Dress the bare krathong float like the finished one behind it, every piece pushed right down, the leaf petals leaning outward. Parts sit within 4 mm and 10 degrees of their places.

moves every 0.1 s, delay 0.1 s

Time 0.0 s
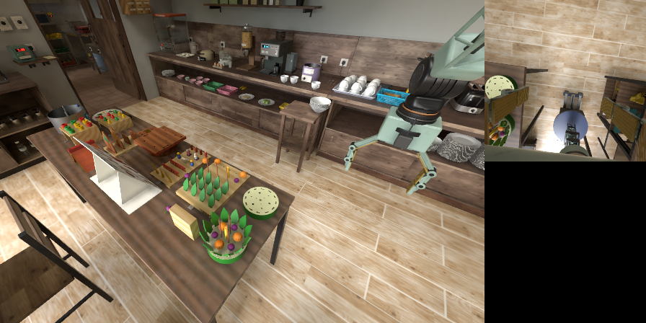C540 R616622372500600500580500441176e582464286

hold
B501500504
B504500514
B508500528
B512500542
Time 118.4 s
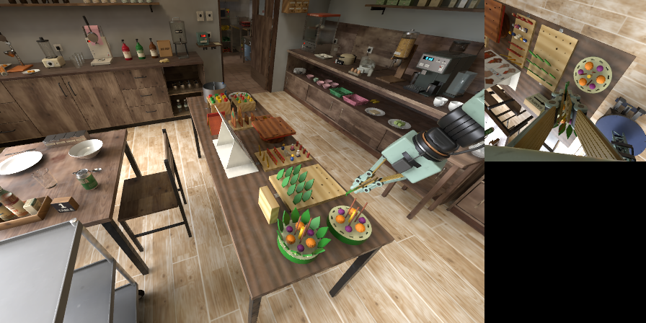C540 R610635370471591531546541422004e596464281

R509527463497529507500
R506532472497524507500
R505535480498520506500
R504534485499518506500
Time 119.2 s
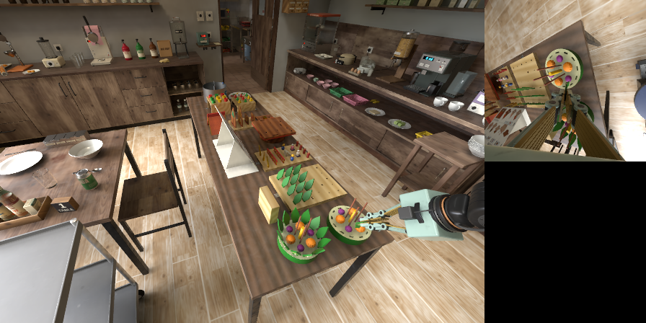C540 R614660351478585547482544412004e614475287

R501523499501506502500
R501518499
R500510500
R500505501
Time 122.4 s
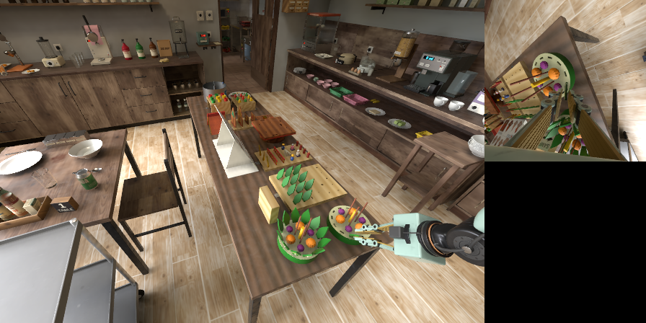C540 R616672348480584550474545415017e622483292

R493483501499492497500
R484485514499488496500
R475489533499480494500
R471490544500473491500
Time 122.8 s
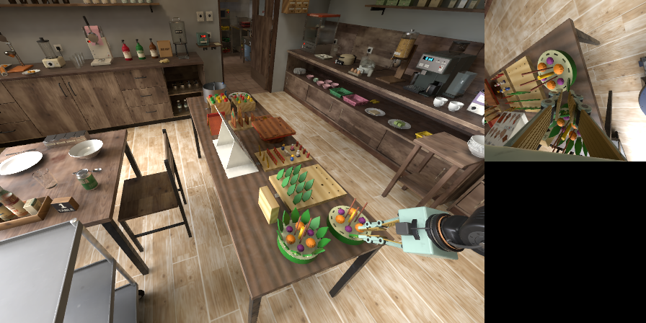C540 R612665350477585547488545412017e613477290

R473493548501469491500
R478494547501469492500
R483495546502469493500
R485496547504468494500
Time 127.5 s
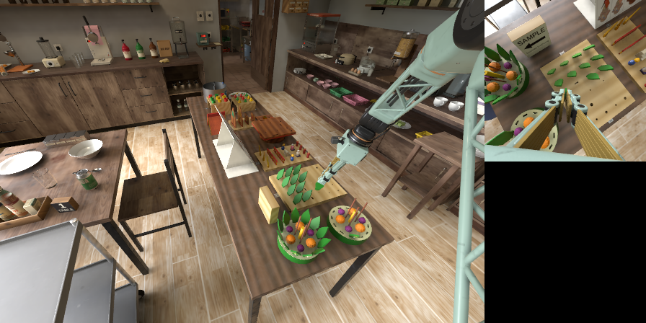C540 R595663411475597507526500597004e590497326

R502496476507465487500
R503497476506465487500
R503497476505465486500
R503497476504465486500
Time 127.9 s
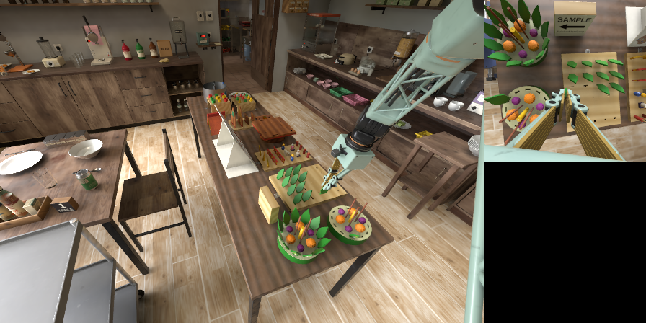C540 R596662401489599510476488596004e583488319

R502497477502465486500
R502499477501465486500
R503498477500465485500
R503499476499466485500
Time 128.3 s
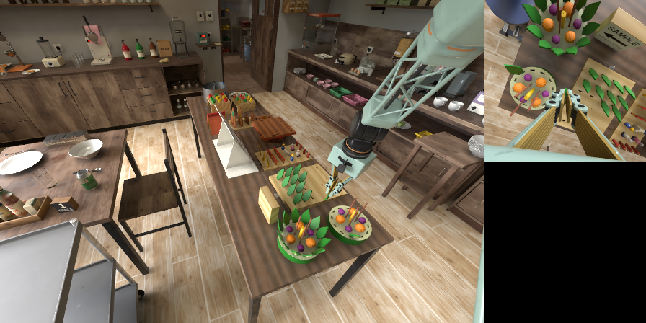C540 R597661391503599512430494571004e577481313

R502499477498466485500
R502500477497467486500
R502500479495469486500
R503500479495472487500
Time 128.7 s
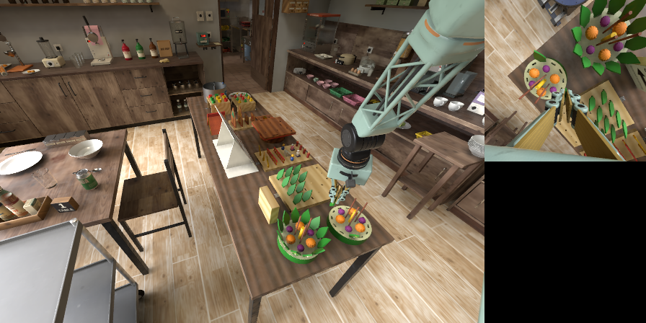C540 R598661382515598514407509536004e573478310

R503500480494474487500
R503501480494475488500
R503501480493475487500
R503502477493474487500
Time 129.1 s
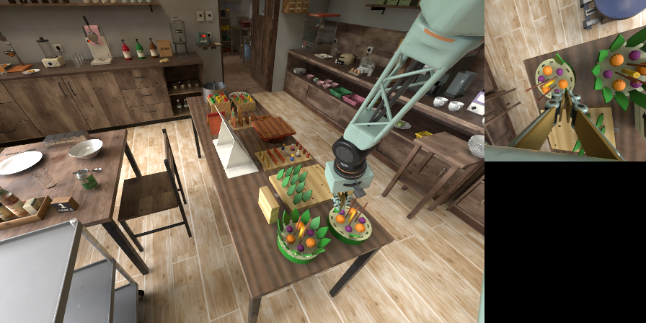C540 R599661373527595515404529493004e567475308

R502502476492474487500
R503504474491474486500
R504507473490473486500
R503513478490476487500
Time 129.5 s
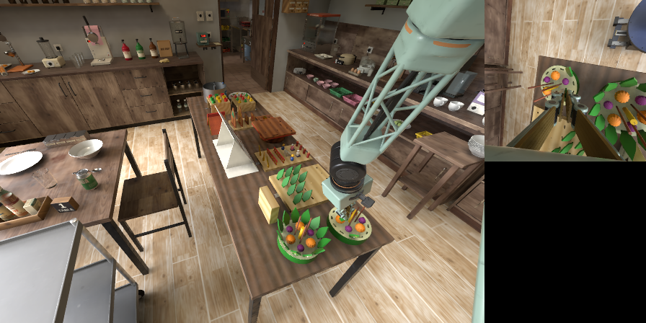C540 R600662362538591518421542455004e563474308

R502517486491482490500
R501519494494490494500
R501517497
R500510499
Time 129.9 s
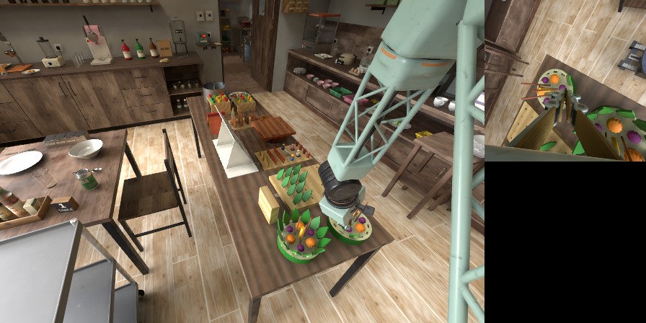C540 R601669359544588518435545439004e561480315

R500505500500500500500
R500501500
hold
hold
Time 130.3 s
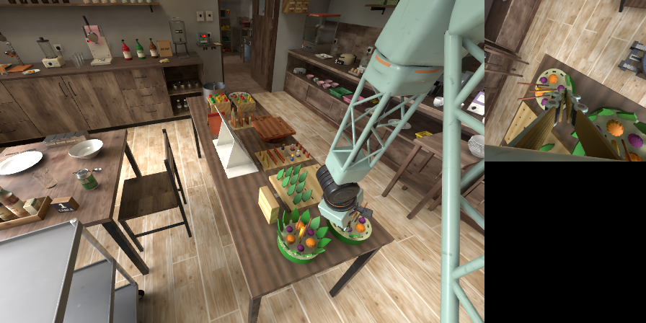C540 R601670358544588518435545439004e561481316

R500500500
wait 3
R500504501
R500508501
R500510501
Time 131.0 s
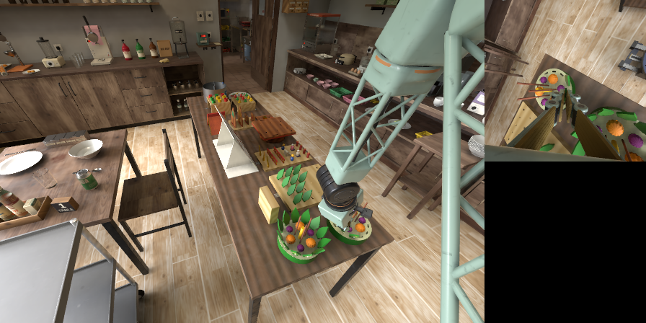C540 R601671359544588518435545439004e561482317

R500509500
R500509500
R500510500
R500508500
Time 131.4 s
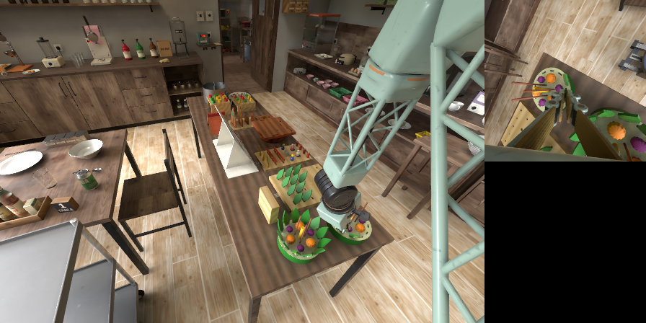C540 R601675359544588518435545439004e562485320

R500506500
hold
R500502500
hold
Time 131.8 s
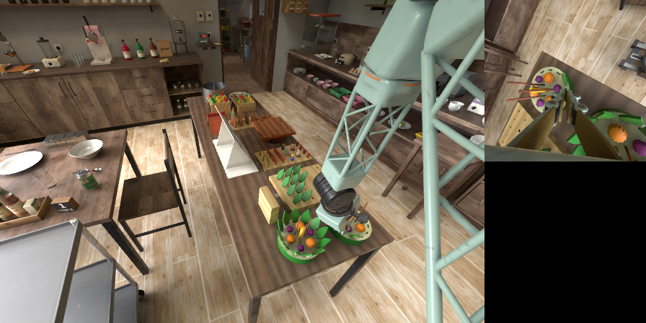C540 R601677359544588518435545439005e562487322

hold
R500501500500500500511
hold
hold
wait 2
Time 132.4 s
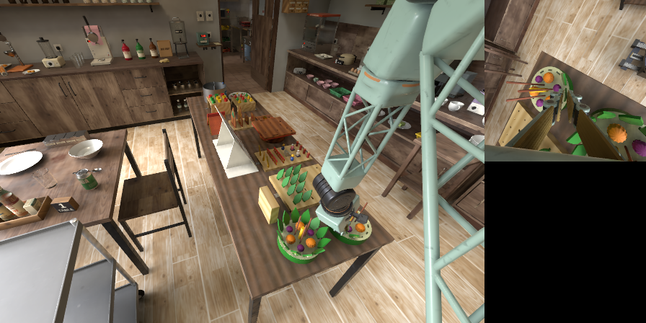C540 R601677359544588518435545439017e562487322

hold
hold
hold
R495490498
R490480497
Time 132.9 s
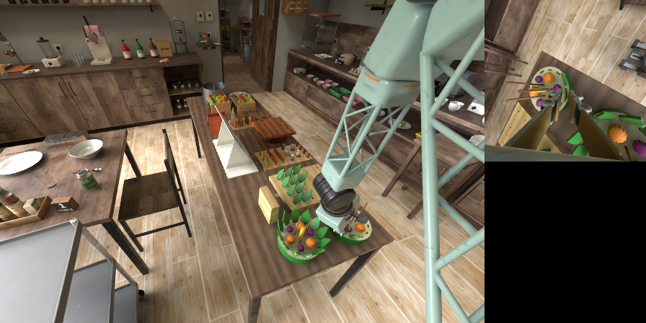C540 R601677359544588518435545439017e561486321

R487473496501503502500
R488476500502507504500
R491482510504513506500
R493487521505519509500
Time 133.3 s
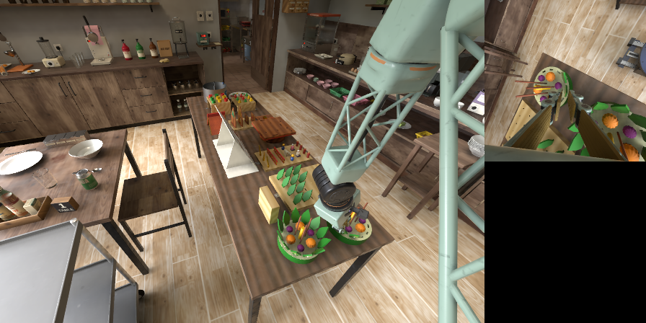C540 R596667358542589517430544444017e558478312

R497494529506523511500
R499496530507525512500
R499498529507525511500
R500498527507525511500
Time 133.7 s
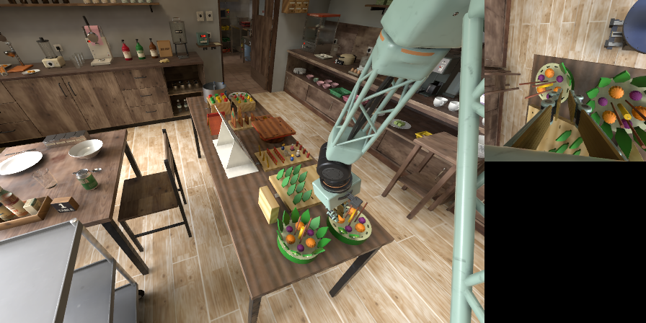C540 R595665369534593513410536474017e562478312

R499499526507525510500
R500499525506525510500
R500500525505526510500
R501500525505529511500
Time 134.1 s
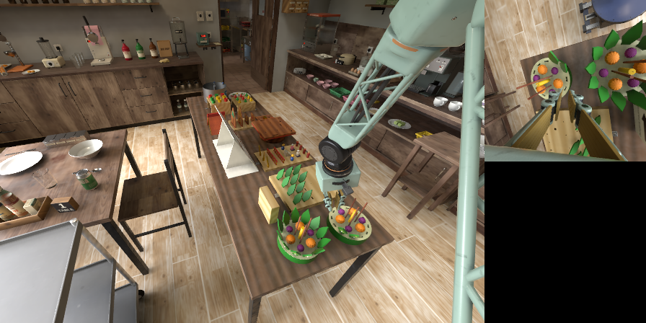C540 R594664379526596510404526506017e565480314

R501500527504531512500
R501500528503533512500
R500500529502534512500
R500502529501535511500
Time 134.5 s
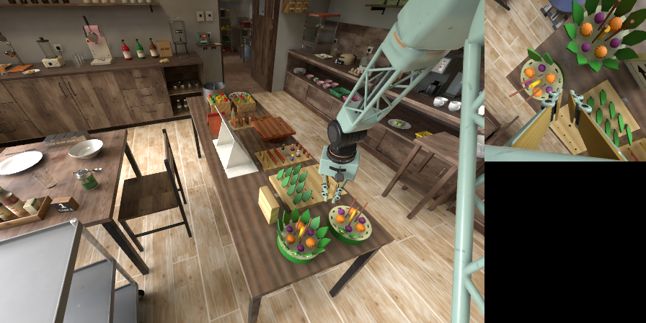C540 R595664390514599505413510549017e570484318

R501500528501535510500
R501501527499535510500
R501501528498535510500
R501502528497535510500
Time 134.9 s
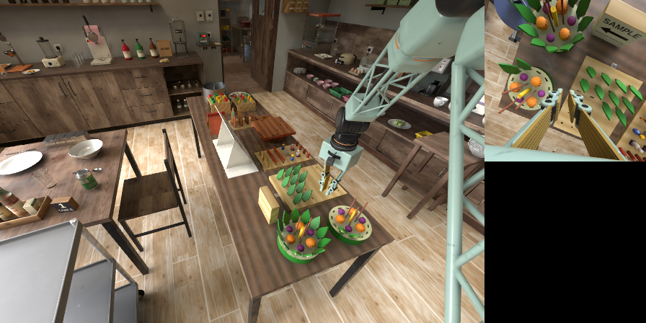C540 R595664403500600499453500588017e578494326

R500502528496534509500
R500501528494534508500
R501502529493535508500
R501503529492535508500
